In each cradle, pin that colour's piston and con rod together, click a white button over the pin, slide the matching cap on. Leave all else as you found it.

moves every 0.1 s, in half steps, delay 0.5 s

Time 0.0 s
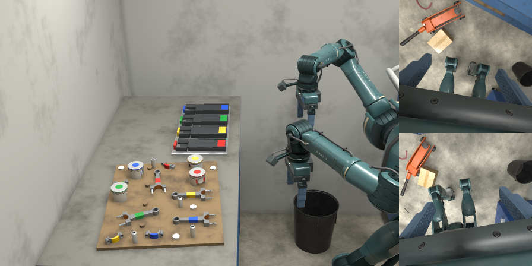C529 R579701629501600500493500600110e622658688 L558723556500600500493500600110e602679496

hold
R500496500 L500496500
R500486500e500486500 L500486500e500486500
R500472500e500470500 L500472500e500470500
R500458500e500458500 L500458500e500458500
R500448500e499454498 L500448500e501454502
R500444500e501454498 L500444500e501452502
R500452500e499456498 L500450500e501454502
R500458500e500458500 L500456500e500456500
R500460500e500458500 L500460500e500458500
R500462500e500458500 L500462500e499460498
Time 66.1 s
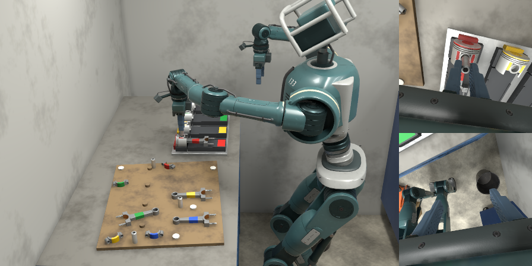C529 R556711754500600500527500596080e624676780 L469731683500600501511499599015e500669615

hold
hold
hold
L500500500500500500518
hold
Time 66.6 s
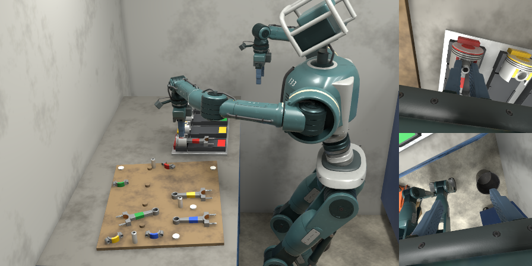C529 R556711754500600500527500596080e624676780 L469737683500600501511499599015e499672615

hold
hold
hold
hold
hold
hold
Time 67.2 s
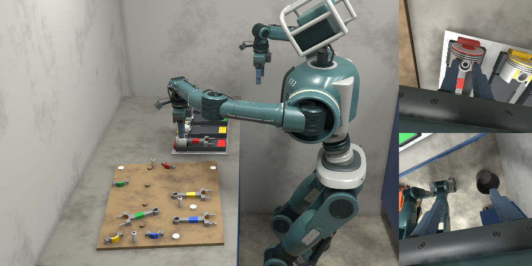C529 R556711754500600500527500596080e624676780 L469737683500600501511499599028e499673615

L505478494500500500503
L511460482e497468470
L531456451500504500500e490458434
L551468420500510500500
L566480396500516500500
L572490388500520500500
L575500383498524499500
L575508385498524499500e520492383
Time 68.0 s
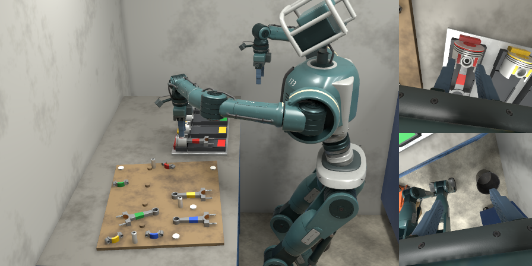C529 R556711754500600500527500596080e624676780 L470733682500600501511499599036e499670613

L568524395498520499500
L556538411498514499500
L535546445499508496500
L514544477499504498500
L503530495
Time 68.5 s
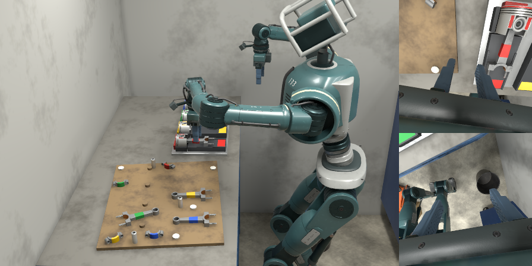C529 R556711754500600500527500596080e624676780 L486728657500600501526499597036e498664583

hold
hold
hold
L501514502
L501528504
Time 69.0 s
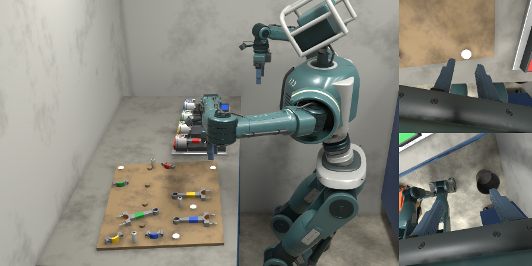C529 R556711754500600500527500596080e624676780 L499738638501600501536499593036e503668565

L501540504
L499542502
L501538502
L501528502
L500516500
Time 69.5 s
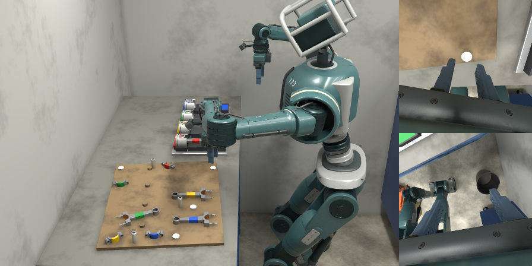C529 R556711754500600500527500596080e624676780 L499740638501600500537500593036e502669565

hold
hold
hold
L500500500500500500464
hold
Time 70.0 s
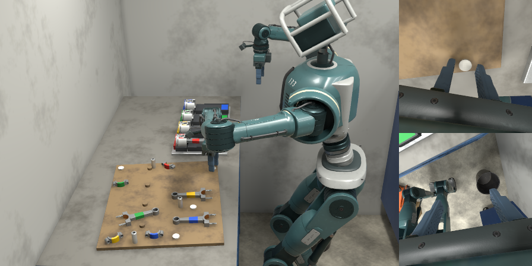C529 R556711754500600500527500596080e624676780 L499749639501600500536499593036e501674567

hold
hold
hold
hold
hold
hold
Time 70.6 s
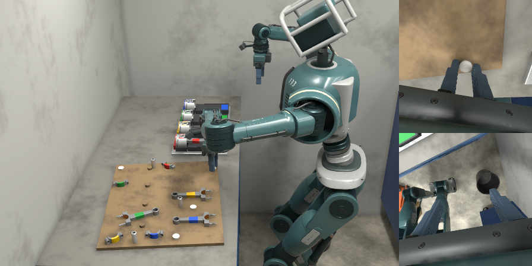C529 R556711754500600500527500596080e624676780 L499749639501600500536499593020e501674567

L500480500e501484498
L499458502e502474499
L493430511500498500500e502462506
L486416523499496498500
L468418552499490498500
L451438578500484500500
L438464599498480501500
L434484604500480500500
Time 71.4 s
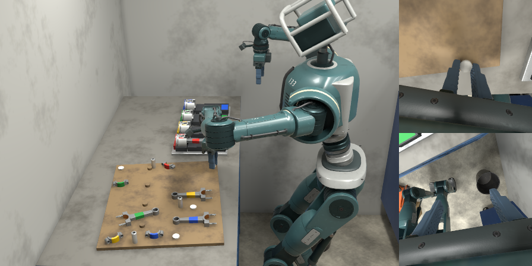C529 R556711754500600500527500596080e624676780 L499745639500600500536499593020e502671567

L432498607500480500500
L433504602500480500500e499506620
L439508594501484502500e507510611
L446512582501490502500
L463522555
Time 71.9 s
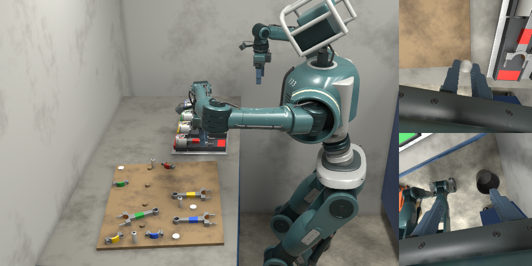C529 R556711754500600500527500596080e624676780 L489728654501600499526500596020e499664581

L478524530501498502500
L489518512
hold
hold
hold
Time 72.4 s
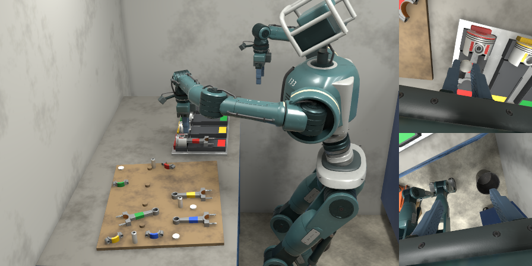C529 R556711754500600500527500596080e624676780 L473729679502600499512501599020e499667610

hold
L500510500
L500520500
L500526500499500498500
L500522500
L500512500
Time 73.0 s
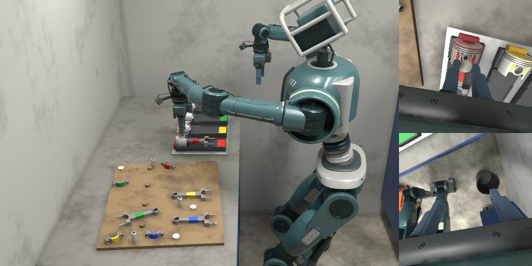C529 R556711754500600500527500596080e624676780 L470732683501600499511501599020e500670616

L500504500
hold
hold
L500500500500500500510
L500500500500500500509
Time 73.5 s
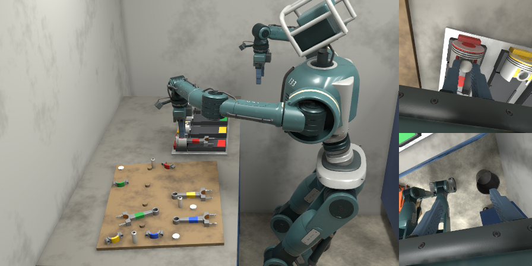C529 R556711754500600500527500596080e624676780 L470737683502600499511501599020e500672616

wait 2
L500494500502500501500
L498484501503500503500
L498482499
L500490500501500502500
hold
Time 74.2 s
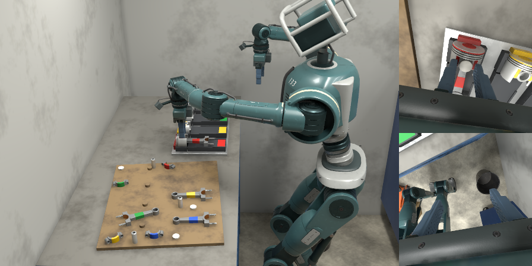C529 R556711754500600500527500596080e624676780 L470737683502600499511501599029e500673616

hold
hold
L500500500500500500471
hold
hold
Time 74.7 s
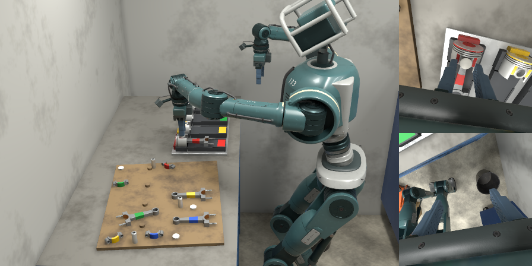C529 R556711754500600500527500596080e624676780 L470734683500600500511499599029e499671615

hold
hold
hold
L500504500
L500512500
L501514502
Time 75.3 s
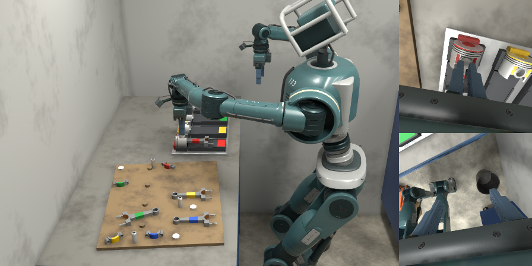C529 R556711754500600500527500596080e624676780 L470734683500600501511499599004e499671615

hold
hold
hold
L500510500
L500516500
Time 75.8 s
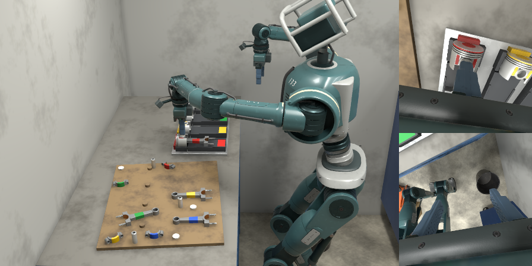C529 R556711754500600500527500596080e624676780 L470736683500600501511499599000e499672615

L500520500
L500526500
L502532499
L501534502
L501536502
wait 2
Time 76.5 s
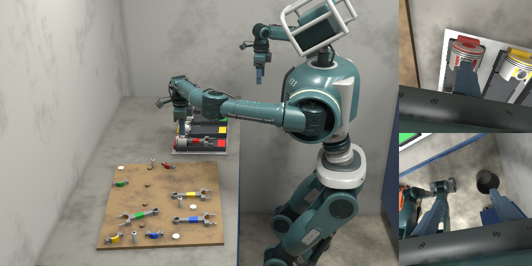C529 R557711754500600500527500596080e624676780 L470736683500600501511499599000e499672615

L500514500499502498540e500498500
L498494494499504498540
L489474472499516498540
L480454448502534499540
L477460440502562499540
L479480444500584500540e493488450
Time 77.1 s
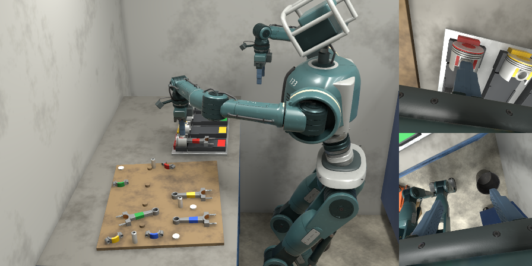C529 R557711754500600500527500596080e624676780 L470736683499600501511499599000e500673615

L480492450500594500536e495496456
L481496451501596502500e495498458
L481500453500596500500e497504463
L482500455498596501500e498504467
L484502455498598501500e498504467
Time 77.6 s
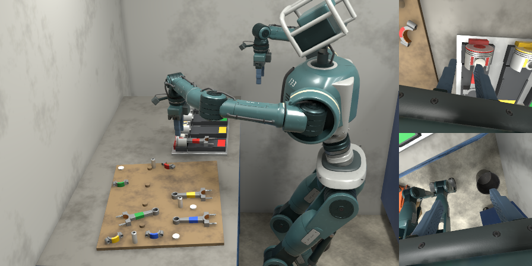C529 R557710754500600500527500596080e624676780 L466730675500600501535499594035e498669607

L482502455500596500500
L481506453500596500500
L481512451500594500500
L481522451500584500500e501514464
L481534453500568500500e503512468
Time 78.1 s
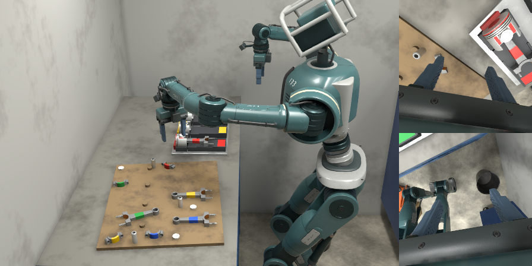C529 R556711754500600500527500596080e624676780 L461729662501600500593499536071e497669597

L488540468501540502500
L495540485500516500500
L499524498
L500510500
hold
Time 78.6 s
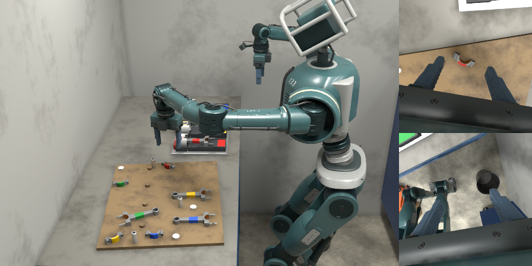C529 R556711754500600500527500596080e624676780 L457731650501600500589499455071e497671587

hold
L500514500
L499528498500502500500
L499540498
L498542499
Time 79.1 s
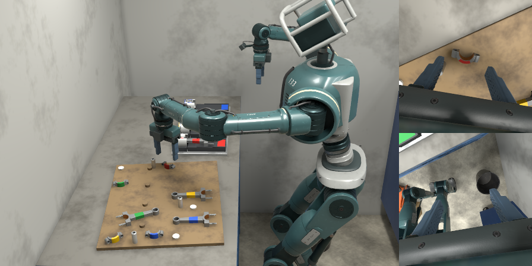C529 R556711754500600500527500596080e624676780 L455738646501600500580499440071e497674585

L500538500
L500530500
L500518500
hold
hold
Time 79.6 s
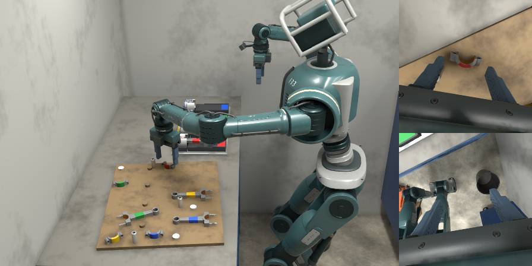C529 R556711754500600500527500596080e624676780 L455744646501600500579499439071e497677585

hold
L501498502500500500460
L501498502500500500460
L500500500500500500460
L500500500500500500460
L500500500500500500490
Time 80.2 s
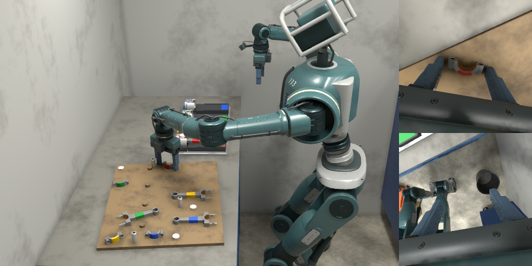C529 R556711754500600500527500596080e624676780 L455750645501600500579499439071e497680585

L500500500500500500490
L500500500500500500490
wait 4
L500478500
L502454501500498500500
Re501500502 L512422507500486500500e500456494
L528408516500466500500e502450493
L552416534500438500500e502454499
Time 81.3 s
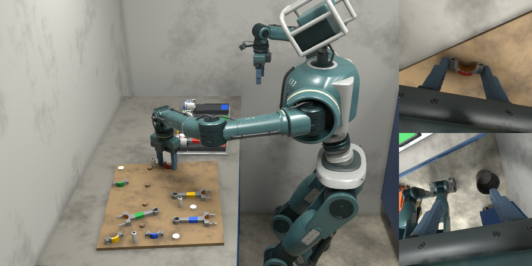C529 R556711754500600500527500596080e624676780 L455749646501600500579499439056e497680585

L574440549499416498500e502464508
L584466554499406496500e500472521
L583484552499402496500e499480525
L580496551499402498500e499486530
L579498551499400498500e499488532
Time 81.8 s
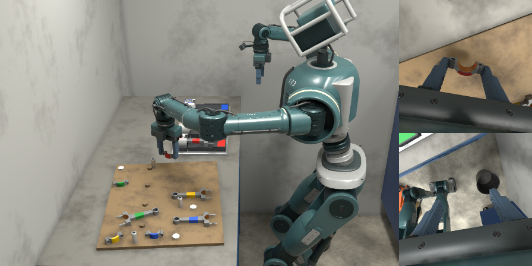C529 R556711754500600500527500596080e624676780 L459733648500600500588500453056e497671584

L579500551499400498500e500488540
L579502553498400499500e502488539
L584510554498400499500e502492547
L586520555499404498500e504494553
L575542548499416498500e503506551
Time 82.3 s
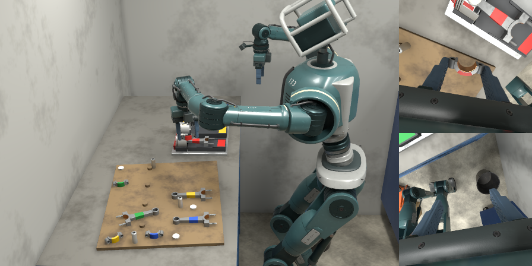C529 R556711754500600500527500596080e624676780 L480727661501600500594499535056e497665590

L560560538499432498500e502522547
L534562521499460498500e500526527
L511550509
L500528500
hold
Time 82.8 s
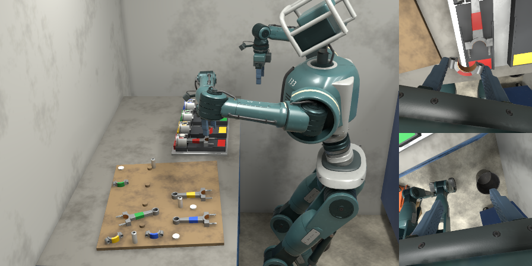C529 R556711754500600500527500596080e624676780 L499729674502600500541499591056e498663600

L500500500
hold
L500500500
L500508500
L498516501499500502500
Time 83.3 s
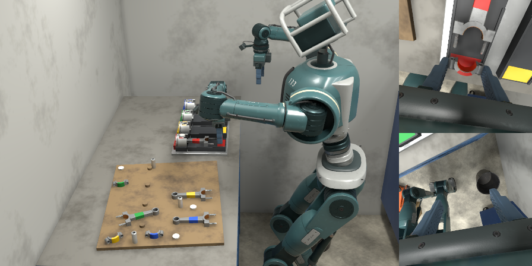C529 R556711754500600500527500596080e624676780 L507742679503600500511500599056e498669607

L490514501
L480506502
L476502503
L478500503
L478500503
L476500503
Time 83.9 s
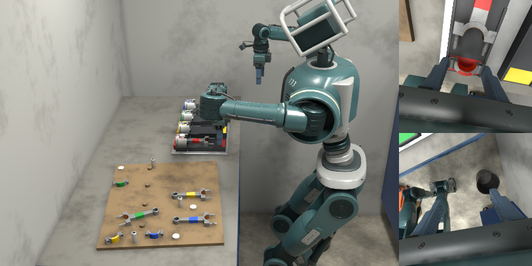C529 R556711754500600500527500596080e624676780 L507743679503600500511500599056e498669607

L478500503
L480500502
hold
hold
hold
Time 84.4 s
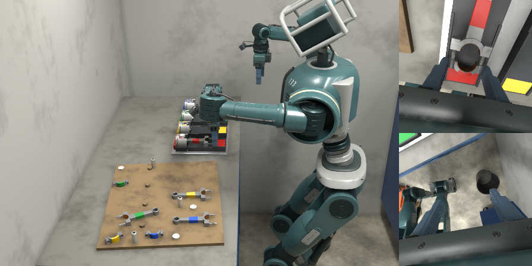C529 R556711754500600500527500596080e624676780 L502744680502600499511500599056e498671608

L498500501500500500515
hold
hold
hold
hold
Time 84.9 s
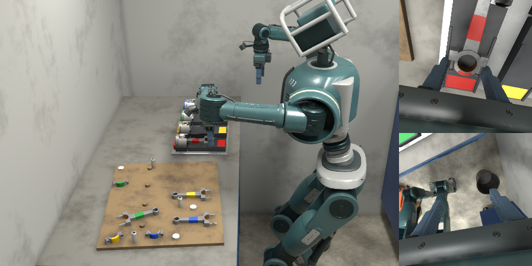C529 R557711754500600500527500596080e624676780 L498744680502600500511500599056e498671608

hold
L500482500
L500462500
L500442500e503466495
L500434500e505458494
L500440500
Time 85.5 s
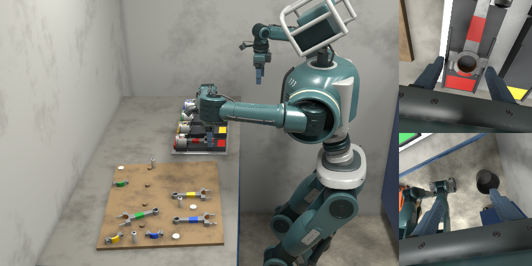C529 R556711754500600500527500596080e624676780 L498744680502600500511500599071e498671608

L500458500
L500478500
L500492500
hold
hold
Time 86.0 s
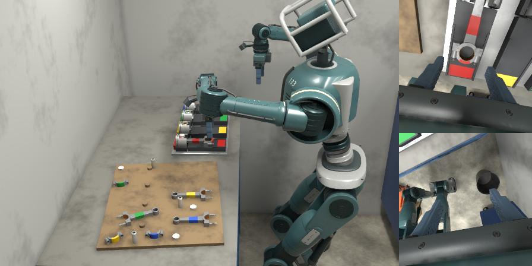C529 R556711754500600500527500596080e624676780 L498731680502600500511500599071e499664607

B499501497
B498503487
B497507472
B496511457
B494514444
B493517435
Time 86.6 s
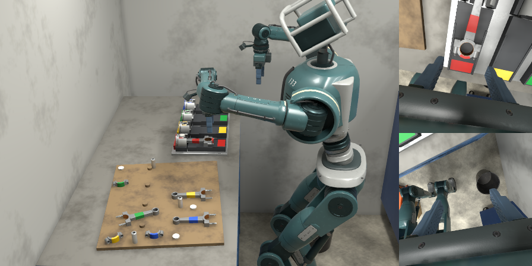C529 R556711754500600500527500596080e624676780 L498728680502600500511500599071e499662607

B493518428
B493519424
B493519423
B493519427
B493517433
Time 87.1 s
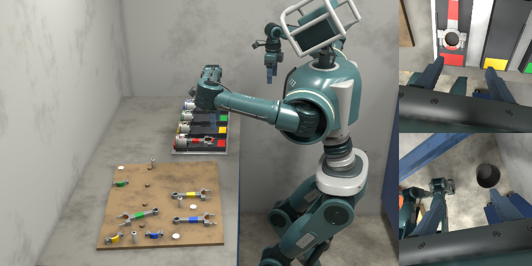C529 R572711754500600500540500592080e639676772 L504728689502600499524500597071e496662614

B494515441
B495511453
B496508466
B498504482
hold
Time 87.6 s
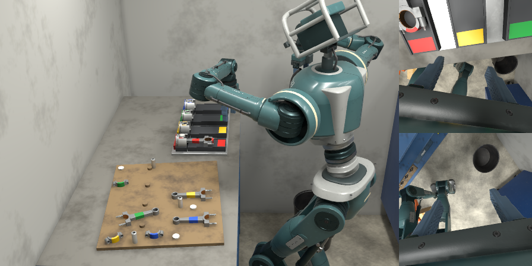C529 R605711746500600500565500576080e677676741 L521728704502600499551500586071e491662636

hold
hold
hold
hold
L490500480500498500464
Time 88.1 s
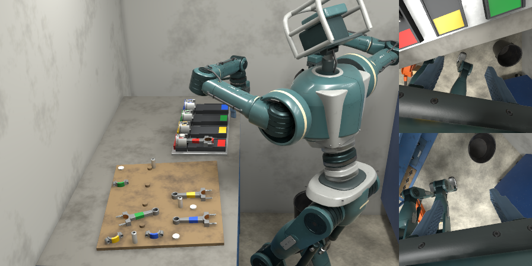C529 R616711741500600500573500569080e687676729 L528728708501600498560500580071e491662644

L479500458500496500500
L464500431500492500500
L456500411500488500500
L446500393501484502500e447488395
L444500385501482502500e451490381
L443500382498480501500e459496374
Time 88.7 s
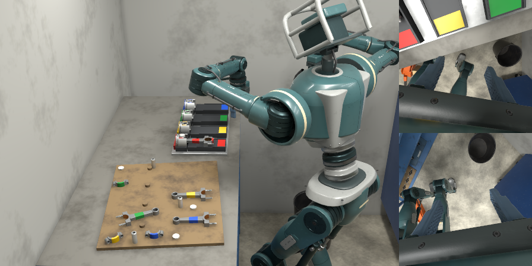C529 R616711742500600500572500569080e687676729 L527728707502600498560500580065e490662643

L440500380498478501500e470500367
L440500380498478501500
L442500380498478501500
L440502380498476501500
L440500380501476502500
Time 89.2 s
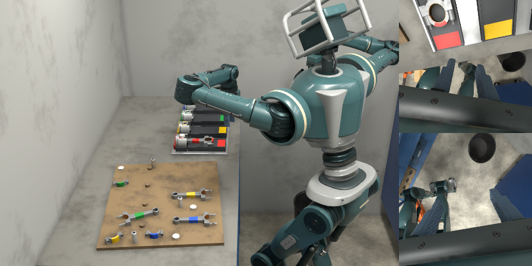C529 R616711742500600500572500569080e687676729 L516728683501600500550500586035e478661620

L440500378500476500500
L441500378498478501500
L443500377498478501500
L443500377498480501500
L449500375498480501500
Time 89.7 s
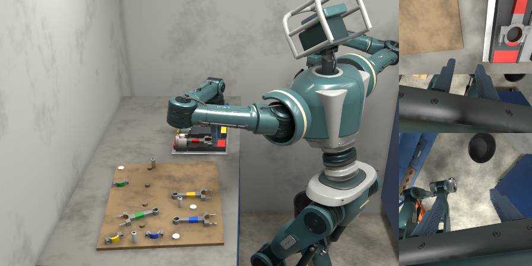C529 R616711742500600500572500569080e687676729 L501728652501600500532500595035e474664583

L454504376498482501500e595556408
L461522393498486501500e587552429
L470542417498490501500
L483550451
L492544480
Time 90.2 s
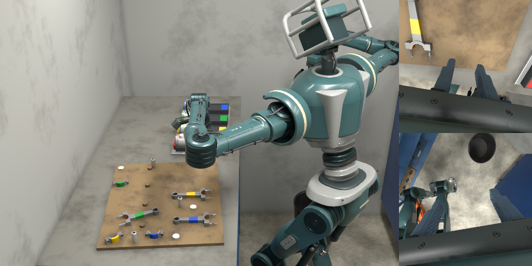C529 R616711742500600500572500569080e687676729 L487728622501600501513499599035e489676546

L497526497
hold
hold
hold
L498512499
